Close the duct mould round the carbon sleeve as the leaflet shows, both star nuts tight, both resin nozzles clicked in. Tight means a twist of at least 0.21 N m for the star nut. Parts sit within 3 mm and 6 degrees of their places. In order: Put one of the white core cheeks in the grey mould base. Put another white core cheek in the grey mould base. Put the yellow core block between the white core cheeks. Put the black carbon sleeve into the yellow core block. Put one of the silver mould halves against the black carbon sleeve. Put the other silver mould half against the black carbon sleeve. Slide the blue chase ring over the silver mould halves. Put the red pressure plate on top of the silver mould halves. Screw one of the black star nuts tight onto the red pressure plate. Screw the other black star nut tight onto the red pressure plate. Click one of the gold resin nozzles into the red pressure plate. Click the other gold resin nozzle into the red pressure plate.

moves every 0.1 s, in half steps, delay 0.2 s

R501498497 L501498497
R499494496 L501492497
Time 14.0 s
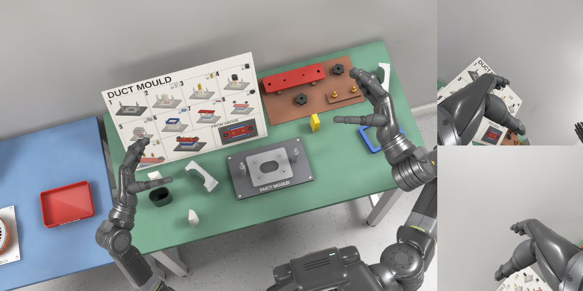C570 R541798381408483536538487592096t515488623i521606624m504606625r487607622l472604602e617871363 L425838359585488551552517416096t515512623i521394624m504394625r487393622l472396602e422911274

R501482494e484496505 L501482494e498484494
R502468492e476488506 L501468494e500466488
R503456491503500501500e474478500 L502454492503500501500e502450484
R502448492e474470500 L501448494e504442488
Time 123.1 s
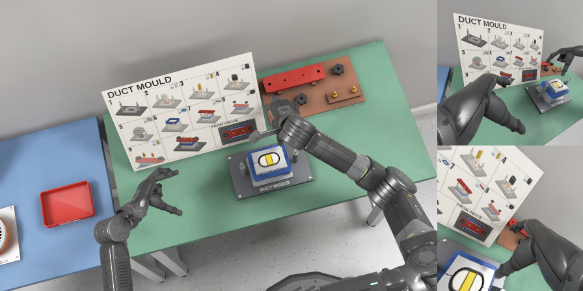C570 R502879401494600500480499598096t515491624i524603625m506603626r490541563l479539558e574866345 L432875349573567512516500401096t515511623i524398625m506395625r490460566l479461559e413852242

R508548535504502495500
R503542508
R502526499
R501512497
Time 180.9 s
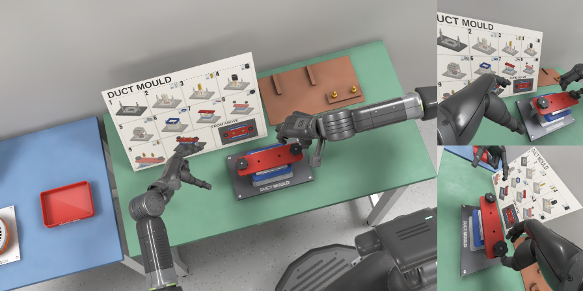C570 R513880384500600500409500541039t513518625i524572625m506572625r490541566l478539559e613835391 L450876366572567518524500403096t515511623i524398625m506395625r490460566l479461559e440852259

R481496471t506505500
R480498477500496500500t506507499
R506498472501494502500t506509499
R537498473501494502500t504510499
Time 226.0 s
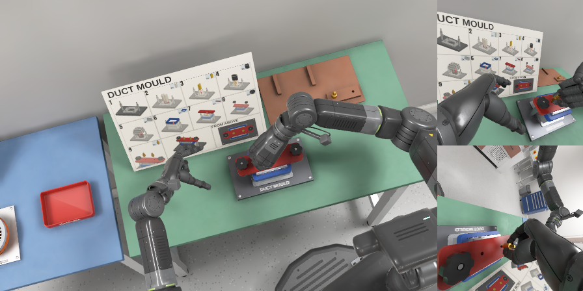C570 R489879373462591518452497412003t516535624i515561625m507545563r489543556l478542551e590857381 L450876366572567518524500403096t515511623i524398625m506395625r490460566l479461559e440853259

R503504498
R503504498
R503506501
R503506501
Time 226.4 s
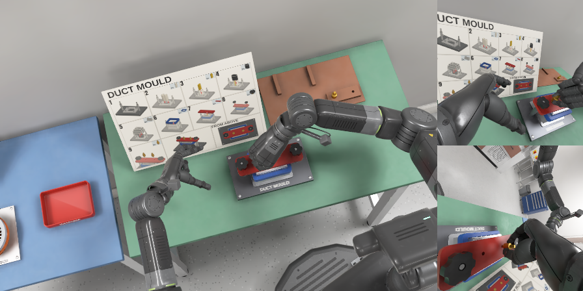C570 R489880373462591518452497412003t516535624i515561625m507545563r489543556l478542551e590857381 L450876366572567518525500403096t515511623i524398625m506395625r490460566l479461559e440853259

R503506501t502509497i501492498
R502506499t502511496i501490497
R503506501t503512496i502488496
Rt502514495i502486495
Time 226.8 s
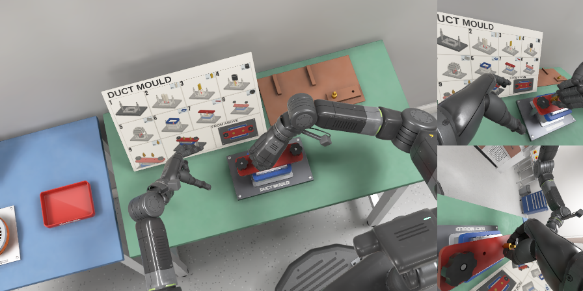C570 R489881373462591518452497412003t516535624i515561625m507545563r489543556l478542551e590857381 L450876366572567518525500403096t515511623i524398625m506395625r490460566l479461559e440853259

Rt503515494i503484494r500501500
Rt503517494i503482494
hold
R504506499
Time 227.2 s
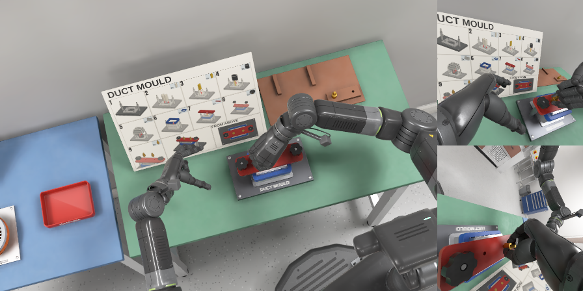C570 R489881373462591518452497412002t516536624i515561625m507545563r489543556l478542551e590857381 L450876366572567518525500403096t515511623i524398625m506395625r490460566l479461559e440853259

R504508499
R504510499
hold
hold
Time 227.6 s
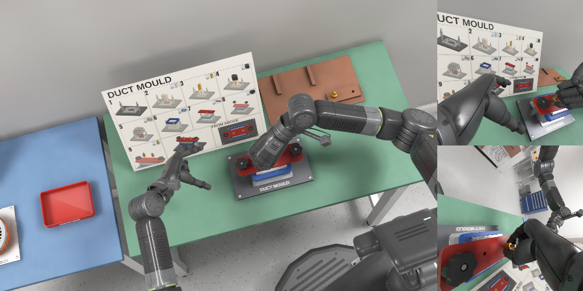C570 R489881373461591518452497412002t516536624i515561625m507545563r490543556l478542551e590857381 L450876366572567518525500403096t515511623i524398625m506395625r490460566l479461559e440853259

hold
R503504501t502508497i502491497
R502500499t500499500i500499500
Ri500501500
Rt500499500i500502500
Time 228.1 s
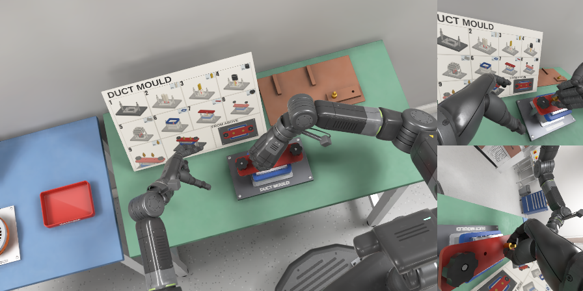C570 R489882373462591518452497412002t516536624i516562625m507545563r490543556l478542551e590858381 L450876366572567518525500403096t515511623i524398625m506395625r490460566l479461559e440853259

R504498499t500499500i500502500
R504492499t500498500i500503500
R502474499500502500500t500496500i499503500
R502458499494508499500t500495500m500500502r500499502l500499501
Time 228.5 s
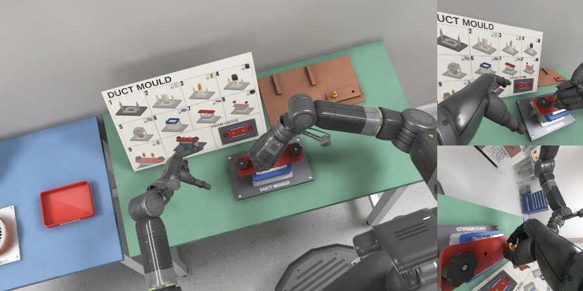C570 R489882373462591518452497412006t515534624i515564626m507545563r490543556l478542551e590858381 L450876366572567518524500403096t515511623i524398625m506395625r490460566l479461559e440853259

R500456500480522494500i500501500m500499506r500498503l500498504
R499468503465538490500t500497501m500498505r500498507l501497504
R499482506455548486500m499499506r500500504l501499505
R499492506452552486500t500499500m499501504r500499503
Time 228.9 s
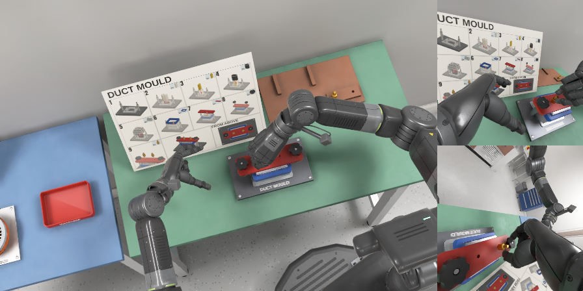C570 R489875373466593514444491418011t515529624i515567626m507544567r490542558l478540553e589856382 L450876366572567518525500403096t515511623i524398625m506395625r490460566l479461559e440853259

R499496506451552487500t500499500m499501504r500500502l500500503
R501498504451552487500m500500502
R502498506452552486500m500500502r500500502l500500502
R503500505452552486500m500500502r500500502
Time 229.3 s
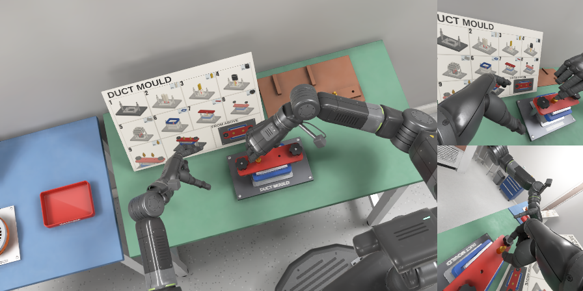C570 R489874373477597492418476448013t515528624i515567626m506544572r490541563l478539557e590858381 L450876366572567518525500403096t515511623i524398625m506395625r490460566l479461559e440853259

R503500505452552486500l501500501
R503500505452554486500
R503500505452552486500r500499501
R502502503452552486500
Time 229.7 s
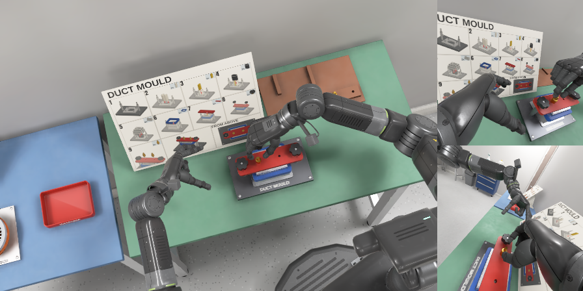C570 R489874373480593468404475489013t515527625i515567626m506543574r490541565l478539559e593861378 L450876366572567518525500403096t515511623i524398625m506395625r490460566l479461559e440853259

R502502503454552487500
R504500502456548488500
R504500502465538490500
R503500501476526492500
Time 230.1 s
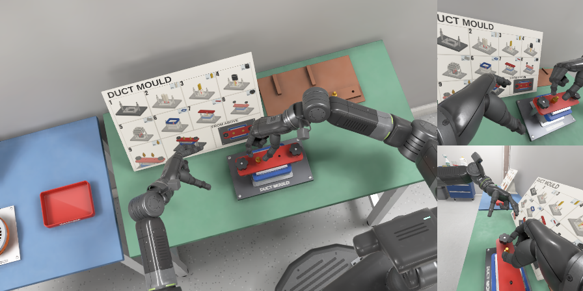C570 R489874373473581449405487529013t515527625i515567626m506543574r490540566l479539559e596865376 L450876366572567518525500403096t515511623i524398625m506395625r490460566l479461559e440853259

R503510501488514496500
R503520498
R503522498
R502514499
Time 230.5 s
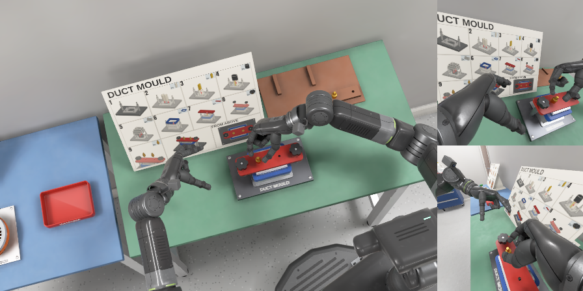C570 R489875373468575442411497545013t515527625i515567626m506543574r490540566l479539559e598868374 L450876366572567518525500403096t515511623i524398625m506395625r490460566l479461559e440853259

hold
R502500499
hold
hold
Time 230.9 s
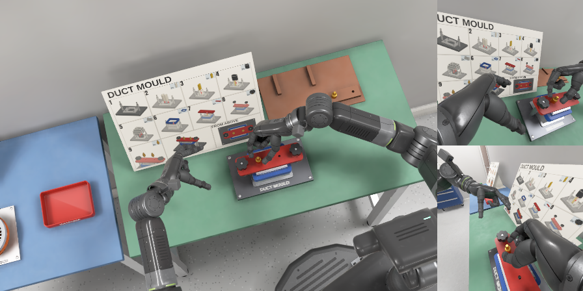C570 R489878373468575442411497545013t515527625i515567626m506543574r490540566l479539559e598869373 L450876366572567518525500403096t515511623i524398625m506395625r490460566l479461559e440853259

Rt500506500i500494500
R503496501
Ri500494500
R502498499498500501500t500505500i500494500
R502500499t500505500i501494500
Rt500505500i501494500
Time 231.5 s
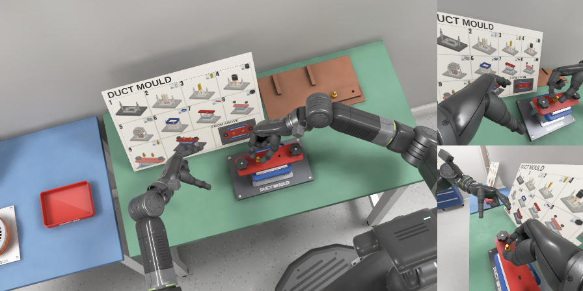C570 R489878373468575442411497545005t515532625i516562626m506543574r490540566l479539559e598869373 L450876366572567518524500403096t515511623i524398625m506395625r490460566l479461559e440853259

Rt500500499i501493500
Rt500504499i500495499
Rt500509497i501491496m500500498r500500498l500500499
Rt501515495i502489495m500500497r500500497l500500497
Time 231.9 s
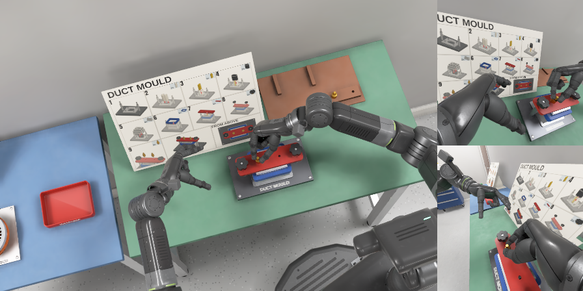C570 R489878373468574441411497545000t515535625i516557627m506543574r490540566l479539559e598869373 L450876366572567518525500403096t515511623i524398625m506395625r490460566l479461559e440853259

Rt501510497i501494497l501500497
Rt501508498i501495498m500500497r500500497
R503500501m500500497r500500497l501501498
R504504502t500506498m500500497l500500498
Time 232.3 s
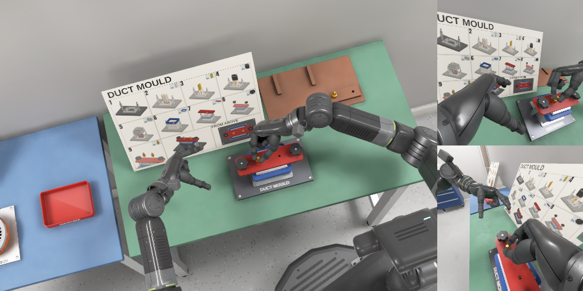C570 R489878373468574441411497545000t515536624i516555625m506544571r490540563l479539557e598869373 L450876366572567518525500403096t515511623i524398625m506395625r490460566l479461559e440853259

R504508502m500500497r500501497l500500498
R504510502t500507498i501493498m500500497l500501498
R503514501t499509497i501492497m500500497r500501498
R504518499t499510497i501490497m500500497r500501498l500501498
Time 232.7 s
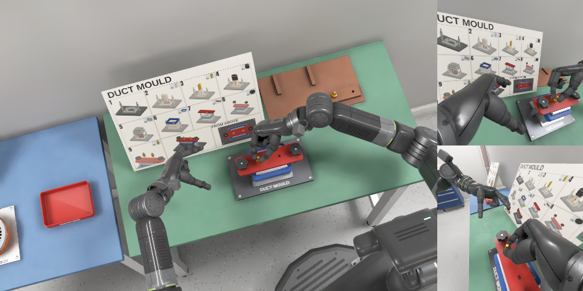C570 R489879374467574441411497545000t516536624i516556625m506544568r490540560l479540554e599869373 L450876366572567518525500403096t515511623i524398625m506395625r490460566l479461559e440853259

R503520498t498512496i501489496r500501498l500501498
R503520498t498513496i502488496m500501498r500501498
R503520498t498514495i502486494m500501498
Rr500501499
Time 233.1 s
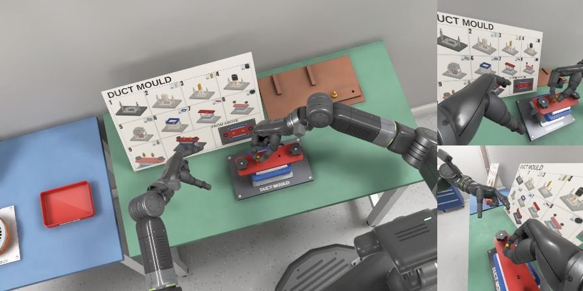C570 R489879374467574441411496545000t517537624i516555625m506544565r490541558l478541552e599869372 L450876366572567518524500403096t515511623i524398625m506395625r490460566l479461559e440853259

hold
Ri502487495
R504508499
R503504498
R503500498
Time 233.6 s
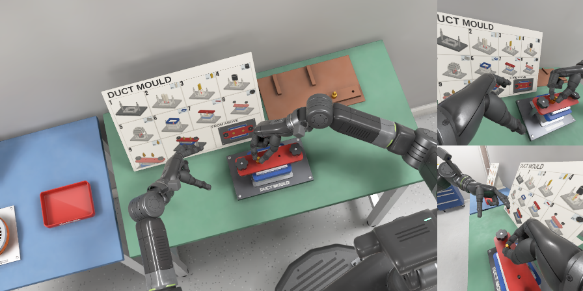C570 R489880374467574441411496545000t517537624i516555625m506545563r490542556l478542551e599870372 L450875366572567518525500403096t515511623i524398625m506395625r490460566l479461559e440853259

R502498499
hold
hold
R503498498
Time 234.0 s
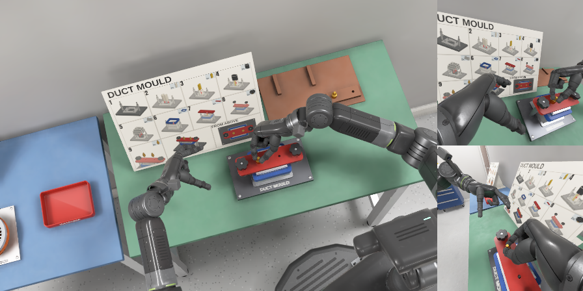C570 R489880374467574441411497545000t516537624i516555625m506545563r490542556l478542551e599870372 L450876366572567518525500403096t515511623i524398625m506395625r490460566l479461559e440853259

hold
R503496498t498512496i502488496
Rt498507498i501493498
Rt498506498i501494498m500500501
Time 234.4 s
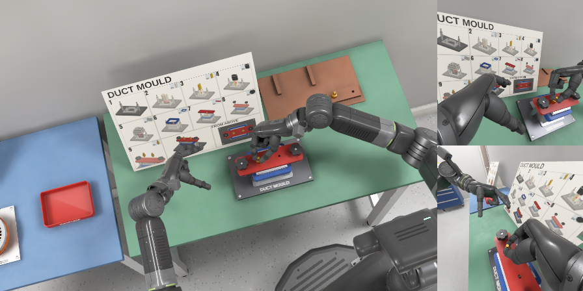C570 R489880374468574441411497545000t516537624i516555625m506545563r490542556l478542551e599869372 L450876366572567518525500403096t515511623i524398625m506395625r490460566l479461559e440853259

R502496499r500500501l500500501
Rm500500502
hold
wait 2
Rt500505499i501495499
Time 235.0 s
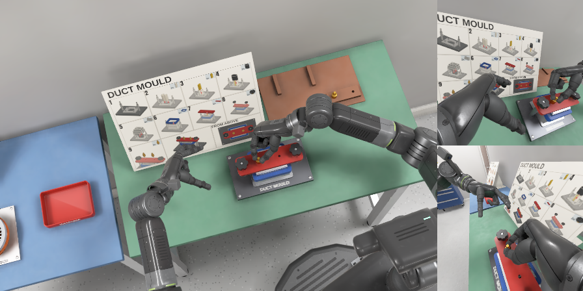C570 R489879373468574441411497545000t515536624i516556626m506545565r490542557l478542552e599869372 L450876366572567518525500403096t515511623i524398625m506395625r490460566l479461559e440853259

R502498499t500502500i500498500
Rt500499500i500501500
Rt500499500
Rt500498499i500502499
R504494499t500498500i500503500
R504474499t500494500i499507500m500499501r500499501l500499501
R508456509502502499500t500488500i499512500m500498504r500500503l501498503
R526462540503508498500t500487500i499514500m500499503r500500504l500499502
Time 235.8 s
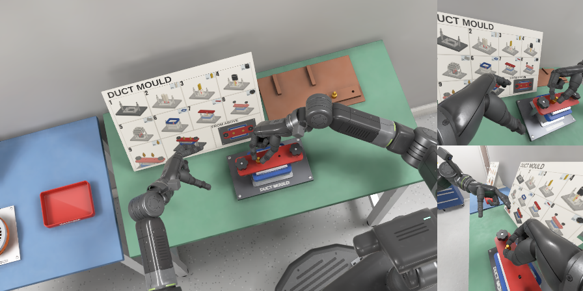C570 R489879373468574441411497545002t515534624i516558625m506545565r490542557l478542552e599869372 L450876366572567518525500403096t515511623i524398625m506395625r490460566l479461559e440853259

R550484577505516497500t500491500r500499503l501498503
R570508605507522496500m500500502r500499502l501498503e560480516
R579524614507524496500m500500506r500500502e564482511
R583530613507524496500r500500502l500500502
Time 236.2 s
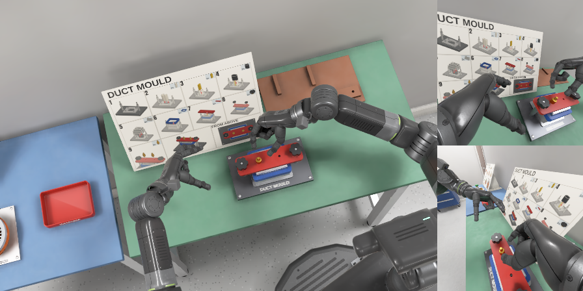C570 R493873381466576444413497550021t515522624i515572626m506544568r490542561l478540555e602866375 L450876366572567518525500403096t515511623i524398625m506395625r490460566l479461559e440853259

R590532609508524495500
R598532599508524495500r499500502l500500501
R604532590508526495500l500500502
R611534583507526493500r500500502
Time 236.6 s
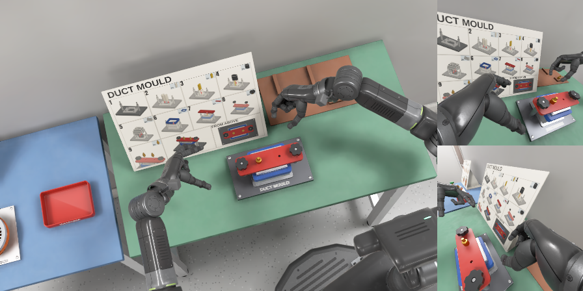C570 R509879404460579454423497563023t515520624i515574626m506543574r490541563l479539558e615863377 L450876366572567518525500403096t515511623i524398625m506395625r490460566l479461559e440853259

R616532575507526493500r500499501l500501501
R620530567507524493500
R617528560506522494500r500499501
R598524548506518494500
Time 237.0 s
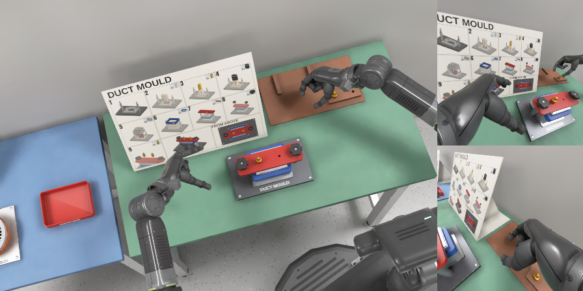C570 R530886421456583466434497575023t515520624i515574626m506544574r490541565l478539560e629861374 L450876366572567518525500403096t515511623i524398625m506395625r490460566l479461559e440853259

R572518534504514495500
R544510519502510496500
R524504511
R512500504
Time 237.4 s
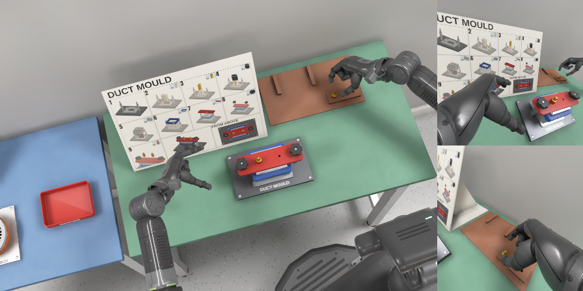C570 R549891432456586474445496583023t515520624i515574626m506544574r490540566l478539559e641857370 L450875366572567518525500403096t515511623i524398625m506395625r490460566l479461559e440853259

R506500501
hold
R501498497
hold
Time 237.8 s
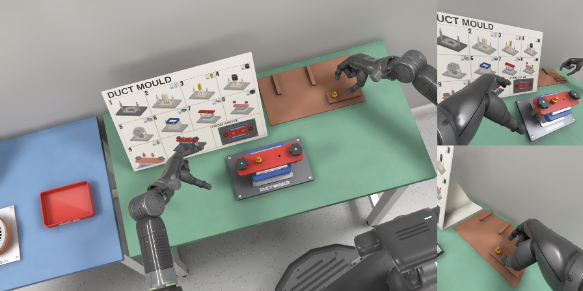C570 R553892434456586476447497584023t515520624i515574626m506544574r490540566l478539559e642857370 L450876366572567518525500403096t515511623i524398625m506395625r490460566l479461559e440853259

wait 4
R498498497
hold
hold
hold
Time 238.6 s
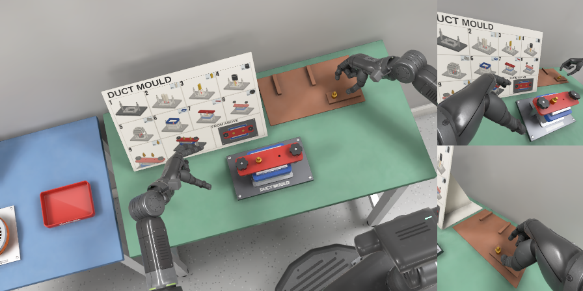C570 R552892434456586475447497584023t515520624i515574626m506544574r490540566l478539559e642857370 L450876366572567518525500403096t515511623i524398625m506395625r490460566l479461559e440853259

R494508494t500503500i500496500
R487522492t500505500i500494500
R482534488
R481536486502498499500t500504500i500494500
R482532488t500504500i500494500
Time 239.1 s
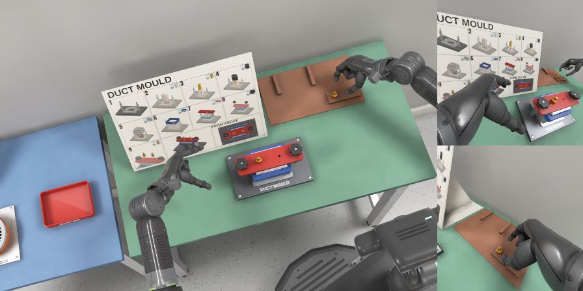C570 R551894433456586476447497584020t515522624i515571626m506544574r490540566l478539559e641858369 L450876366572567518525500403096t515511623i524398625m506395625r490460566l479461559e440853259

R483528489501498502500t500504500i500494500
R490518492t500504500i500494500
R494510494t500504500i501494500
Rt500504500i501494500
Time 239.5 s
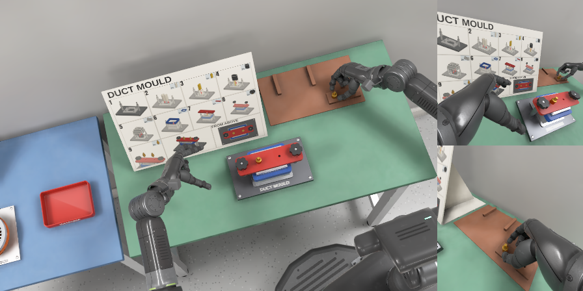C570 R548901431456587475446496584011t515527624i515564626m506544574r490540566l478539560e639861368 L450876366572567518525500403096t515511623i524398625m506395625r490460566l479461559e440853259

Rt500504500i501494500
Rt500501499i500497499
Rt500508497i501491496m500500499r500500498l501500499
Rt501516495i503484493m500500497r500500497l501500497
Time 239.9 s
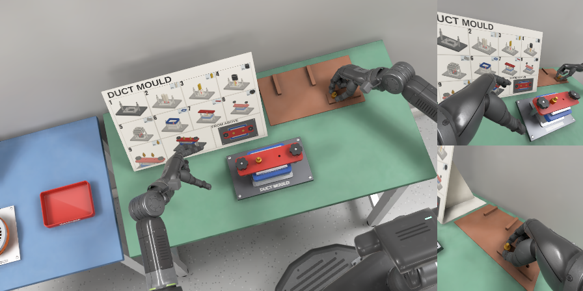C570 R547903430456586475445496584006t515531625i516559626m506544574r490540566l478539560e638862368 L450876366572567518525500403096t515511623i524398625m506395625r490460566l479461559e440853259

Rt501515496i502486495
Rt500509498i501493498m500500497r500500497
R501498497m500500497r500500497l501500498
R501496497i501492497m500500497l501500498
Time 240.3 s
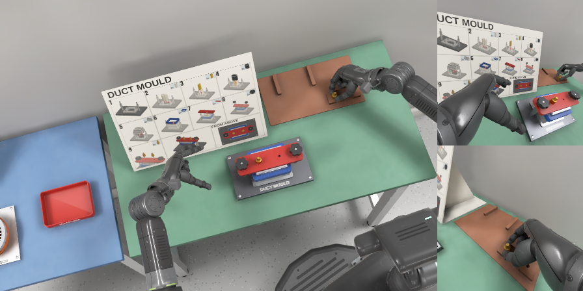C570 R547903430456586475445496584004t515531624i516557625m506544572r490540564l479539557e638862368 L450876366572567518525500403096t515511623i524398625m506395625r490460566l479461559e440853259

R501494497m500500497r500500497l500500498
R501490497m500500497r500500497l500500498
R502484499
R502476499t501509498m500500497r500501497l500501498
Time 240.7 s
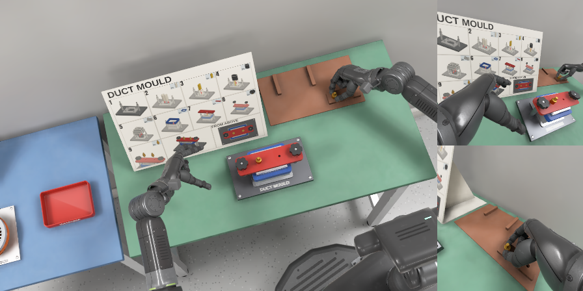C570 R547903430456586475445496584004t515531624i516557625m506544568r490540561l479539555e638862368 L450876366572567518525500403096t515511623i524398625m506395625r490460566l479461559e440853259

R500470500
R499470498
R499474498m500501498r500501499l500501499
R501484497
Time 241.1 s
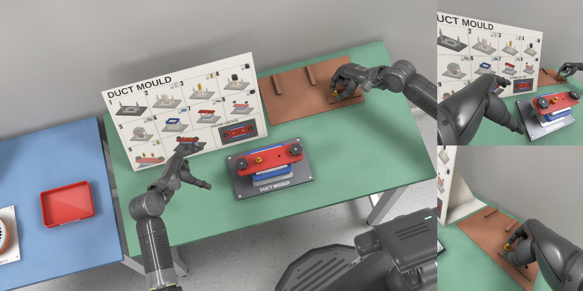C570 R547899430456586475445496584004t515531624i516557625m507544565r490540558l479540553e639861369 L450876366572567518525500403096t515511623i524398625m506395625r490460566l479461559e440853259

hold
R502496499m500500499r499501499l500501499
hold
hold
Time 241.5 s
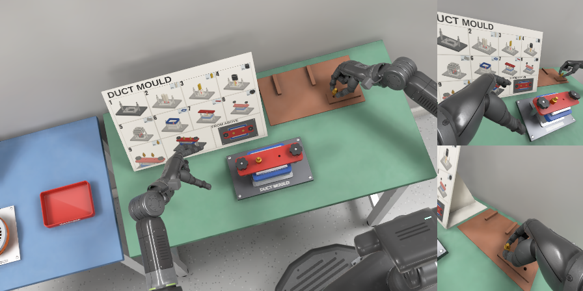C570 R547896430456586475445496584005t515531624i516557625m507545563r490542556l478542551e639860369 L450876366572567518525500403096t515511623i524398625m506395625r490460566l479461559e440853259

R488490482
R473480463
R450464434500502500500
R435454418500504500500
R423448404500504500500r500501500
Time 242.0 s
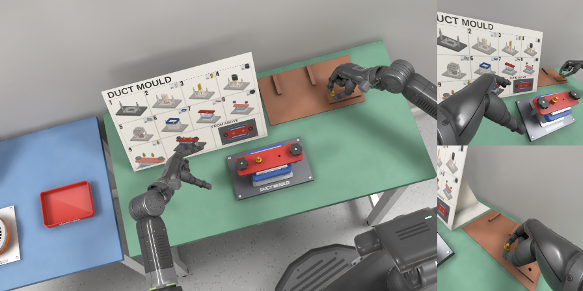C570 R543894426456586476446496584005t515531624i516557625m507545563r490542556l478542551e639860369 L450876366572567518524500403096t515511623i524398625m506395625r490460566l479461559e440853259

R420444399500504500500t502511497i502490497
R420444399500504500500t502513496i502488496
R419444398500504500500t502515495i502486495
R419444398500504500500t502516495i503484494
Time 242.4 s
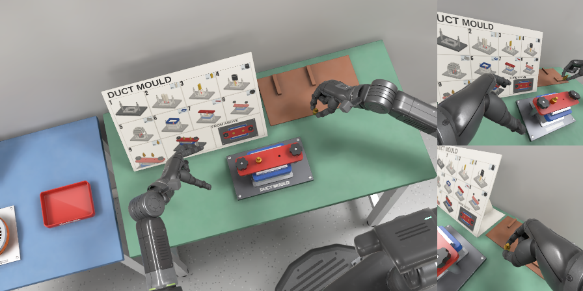C570 R529884408455586477448496585005t515532624i516557625m507545563r490543556l478542551e635864369 L450876366572567518525500403096t515511623i524398625m506395625r490460566l479461559e440853259

R419444398499504498500t502518494i503482493
R422450403499504498500t502519493i503481492
R430460410500504500500i503481492
R449492433e436516494
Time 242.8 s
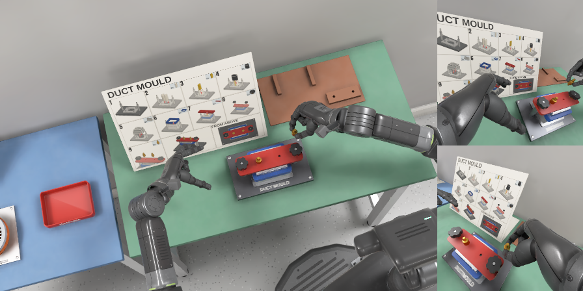C570 R513873388455587478451496587004t515532624i516557625m507545563r490543556l478542551e619870370 L450876366572567518524500403096t515511623i524398625m506395625r490460566l479461559e440853259

R472522461500502500500e474516486
R492536484t502516495i502483493e502514484
R501530494t502510497i500488495
R504522499t502507498i499491497
